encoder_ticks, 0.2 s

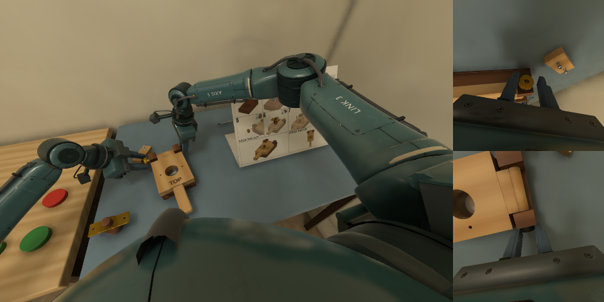R joints 94 10 -109 70 -74 64 -45, 533 9 45, 2 19 -98, 98 19 6, 25. L joints 38 45 -41 106 68 -67 -45, 508 156 43, 35 -51 -79, 94 18 30, 35. Torso joints 399. Base. Head -18 48. Camera 103 -24 465, 64 -21 -74, -31 -95 0
3116,2163,805,2844,1202,2776,1533,25,2480,2564,1582,3248,2824,1286,1540,35,399,0,0,2048,1844,2595

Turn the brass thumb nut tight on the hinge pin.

3153,2204,753,2978,1075,2645,1656,15,2590,2477,1568,3023,3027,1080,1543,35,398,0,0,2048,1845,2594
